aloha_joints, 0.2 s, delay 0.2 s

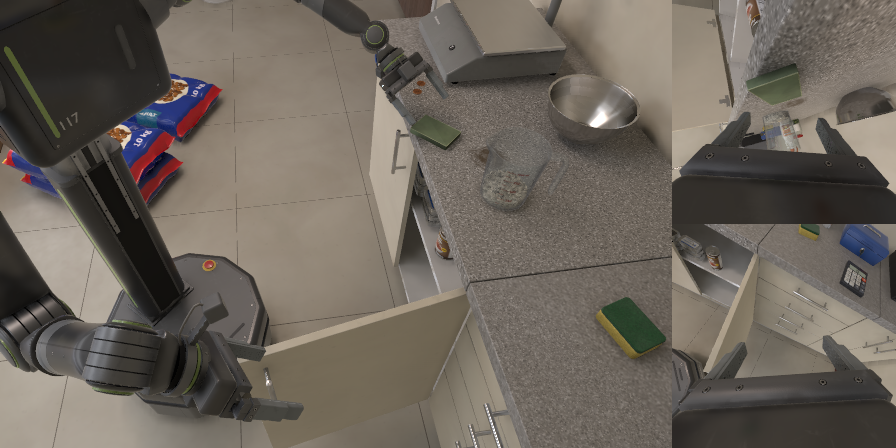R joints 32 14 98 43 -90 123, 627 -152 535, 47 52 -71, 88 -32 35, 110. L joints -22 68 87 115 -16 106, 451 602 440, 83 -8 -55, 30 90 32, 95. Torso joints 795. Camera 836 -287 1175, -37 50 -79, 80 60 0
[-0.384, 1.189, 1.521, 2.004, -0.286, 1.851, 0.86, 0.552, 0.248, 1.715, 0.749, -1.563, 2.140, 1.00, 0.795]

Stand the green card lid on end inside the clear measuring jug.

[-0.438, 1.165, 1.522, 2.255, -0.227, 1.859, 0.86, 0.553, 0.247, 1.714, 0.749, -1.563, 2.140, 1.00, 0.795]
